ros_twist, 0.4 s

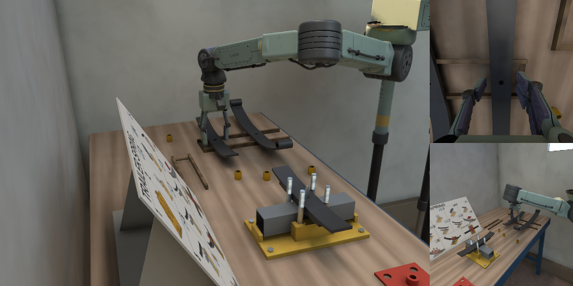R 707 -157 33, 1 -1 -100, 100 0 1, 59. Base. Camera 1019 1007 515, -24 -89 -39, -96 27 -3

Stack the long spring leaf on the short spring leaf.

twist: {linear: {x: 0.000, y: 0.000, z: 0.000}, angular: {x: 0.00, y: 0.00, z: 0.00}}
gripper: {position: 0.031}
cmd_vel: {linear: {x: 0.000, y: 0.000}, angular: {z: 0.000}}
